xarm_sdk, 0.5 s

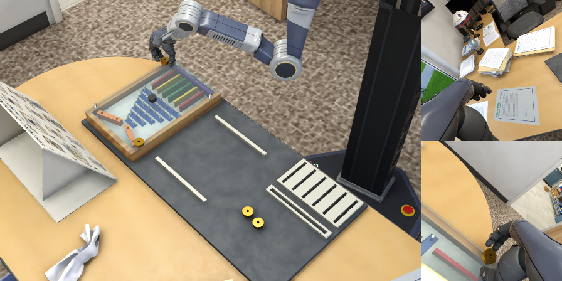R 228 -602 70, -1 1 -100, -13 -99 -1, 34, tips 14 22 124, 24 71 126, 6 72 126, -10 41 60, -22 40 55. L 370 334 413, 0 0 -100, -100 0 0, 96, tips 15 12 123, 21 -106 124, 4 -106 125, -13 -107 122, -28 -104 102. Base. Camera 1179 297 1189, -52 -40 -76, -58 82 -4
right.set_servo_cartesian([228.5, -602.0, 70.1, -179.5, 0.4, -7.7])
right.set_gripper_position(305)
right.move_thumb(14.4, 22.4, 124.3)
right.move_index(23.8, 71.3, 125.6)
right.move_middle(5.7, 72.4, 125.7)
right.move_ring(-10.0, 40.6, 60.2)
right.move_little(-21.7, 40.2, 54.9)
left.set_servo_cartesian([370.2, 334.2, 413.4, 179.8, -0.1, -90.0])
left.set_gripper_position(850)
left.move_thumb(15.0, 12.0, 123.1)
left.move_index(21.1, -105.6, 124.2)
left.move_middle(4.0, -106.2, 125.3)
left.move_ring(-12.5, -106.9, 121.5)
left.move_little(-28.1, -104.4, 102.2)
base.move(0.0, 0.0, 0.0)

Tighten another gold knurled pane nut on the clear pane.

right.set_servo_cartesian([227.9, -602.3, 70.4, -179.7, -0.2, 52.1])
right.set_gripper_position(302)
right.move_thumb(14.5, 21.6, 124.3)
right.move_index(23.8, 71.4, 125.6)
right.move_middle(5.7, 72.4, 125.6)
right.move_ring(-10.0, 41.1, 64.4)
right.move_little(-21.5, 40.1, 57.5)
left.set_servo_cartesian([370.6, 333.9, 413.3, 179.8, -0.2, -90.0])
base.move(-0.2, -0.1, 0.0)
